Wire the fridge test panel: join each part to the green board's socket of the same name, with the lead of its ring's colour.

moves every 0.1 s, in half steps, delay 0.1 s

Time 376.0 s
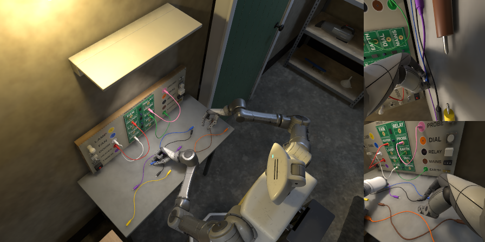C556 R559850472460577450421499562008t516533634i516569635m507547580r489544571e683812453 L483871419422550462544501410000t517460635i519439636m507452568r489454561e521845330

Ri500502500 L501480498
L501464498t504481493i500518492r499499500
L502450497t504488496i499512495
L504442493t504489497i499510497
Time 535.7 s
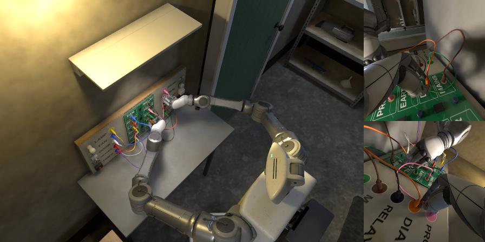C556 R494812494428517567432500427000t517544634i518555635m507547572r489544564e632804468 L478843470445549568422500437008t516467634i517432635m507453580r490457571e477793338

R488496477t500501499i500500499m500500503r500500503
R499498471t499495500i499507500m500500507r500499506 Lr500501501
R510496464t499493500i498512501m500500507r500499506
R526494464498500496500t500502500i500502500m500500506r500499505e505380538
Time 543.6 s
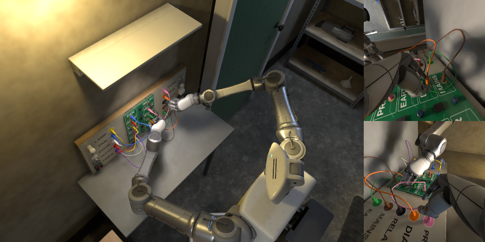C556 R506811484437550559432500427009t516533634i517569635m507548580r489543571e636757478 L478843470445549568422500437008t516467634i517432635m507453580r489457571e477793338

R493528531504500505500t500501500i499500500 Lr501500500
R493516519t500505499i500496499m500499499r500500499 L505500496500494500500
R493504508t501510497i502490497m500500496r500500497 L510502492502490501500
R493498503t501511497i502489497 L513502489501488503500
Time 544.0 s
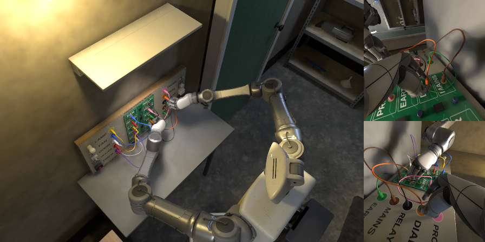C556 R504816491435547559432499426006t516535634i517568635m507547580r489543571e636770478 L478843470444549567423500436008t516467634i517432635m507453580r490457571e477793338

R492498505t499495501i499504502m499500502r500500501 L513504489501488503500e504498509
R492496505t499497501i499505502m499500503r500500502 L512502491502488501500r499500500e504500509
R492496505t498491502i498507502 L512502491502488501500
R495498501t499495501i499503501m500500501r500500501 L509500493
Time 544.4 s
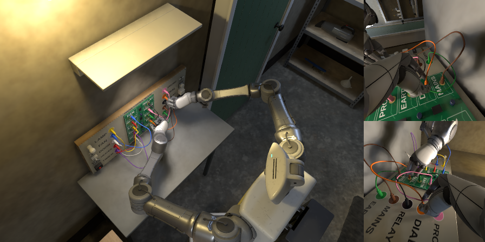C556 R502816492435547560432499426002t517538633i517565635m507547579r489543570e635771478 L480844469438548562429500429008t516467634i517432635m507453580r490457571e477793339

Rt499496501
hold
Rt500502500i500497500 L500498496
R500496496t501506500i501494500 Lt500496500i500504500
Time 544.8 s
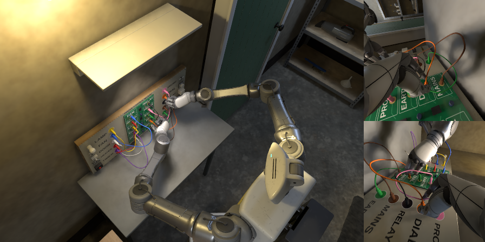C556 R502817493435547560432499427009t516533634i516569636m507547580r489543571e634772478 L481844468436547560432500427008t516467634i517432635m507453580r489457571e477793339

Ri501494500
Rt501505500i501493500 Li500504500
Rt501504500i501494500 Lt500497500i500504500
Rt500503499i500496498 Lt500497500i500504500
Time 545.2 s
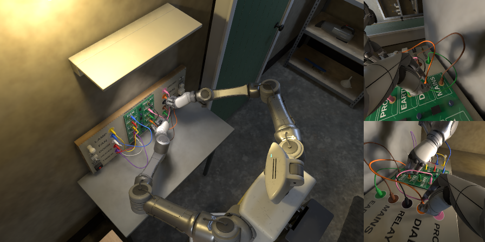C556 R502816493435547560432499427001t516538635i517563636m507547580r489543571e634771478 L481844468436547560432500427003t516464634i517436635m507453580r489457571e477793339

Rt501508497i501492496m500500498r500500498 Lt500497500i500504500
Rt501513495i502488495m500500496r500500497 Lt501497500i501504500
Rt501513496r500500497 Lt501497500i501505500
Rt501513496m500500497r500500497 Lt500499500i500502500
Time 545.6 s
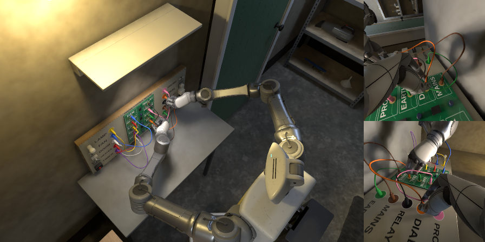C556 R502816493435547560432499427000t517539634i517561635m507547578r489543570e634771478 L481844468436547560432500427000t517461634i517440636m507453580r489457571e477793339

Rt500507498i500494498m500500497r500500497 Lt501494498i501507497m500500498r500500499
Rt500505498i500494498m500500497r500500497 Lt501489497i502511496m500500496r500500497
Rt500506498i501494498m500500497r500501497 Lt501489497
R495498501t500506498 L497496501t501489497m500500497r500500497
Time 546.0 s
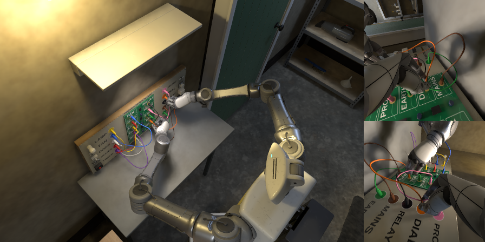C556 R502816492435547560432499426000t517540634i518559635m507547574r489543566e634771478 L481844468436547560432500427000t517460634i518442635m507453578r489457570e477793339

R491496504t500506498r500501499 L493496503t501490497i501511496m500500497r500500497
R489496507r500501500 L490496506t501489497i501512496m500500497r500500497
R485498510 L484498507t501488496i502513495m500500497r500500497
R484500511r500500501 L480500509t501487496i502514495m500500497r500499497
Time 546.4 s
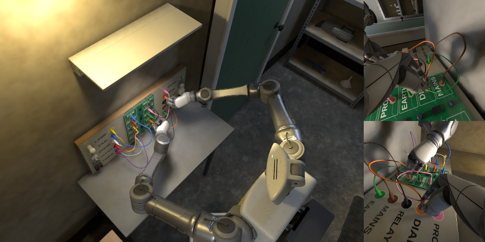C556 R501816493435547559432499426000t517539634i518559635m507547573r489545564e633772477 L481844468436548560431500427000t517459634i518442636m507453574r489457566e477793339

R482500515 L477502512t501487496m500500497r500499497
R481502516 L474502512t501487496m500500497r500499497
R482504515 L475502511t501486496m500500497
L475500511t501486496m500499498r500499498
